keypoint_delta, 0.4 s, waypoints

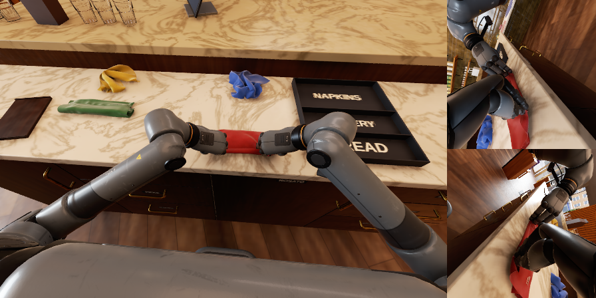R 143 484 320, 4 90 42, -100 2 6, 0, tips 16 39 124, 24 51 125, 6 50 125, -13 47 121. L -28 487 325, 2 90 44, -100 -1 6, 0, tips 12 -46 123, 24 -49 125, 6 -53 127, -13 -48 121. Base. Head 5 56. Camera 510, 0 83 56, 100 0 0

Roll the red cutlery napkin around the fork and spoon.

R502500499t503519492i499493497m500498498r499507501 L498500500500501501500501501t507486494i500506497m500504497r499494500 B500500500
